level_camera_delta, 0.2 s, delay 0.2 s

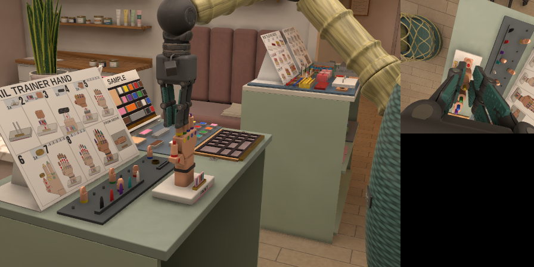R -50 275 975, 0 100 -4, -92 1 40, 16. Camera 481, 1 30 95, 100 -2 0

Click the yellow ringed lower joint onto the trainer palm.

R500511502500500500484
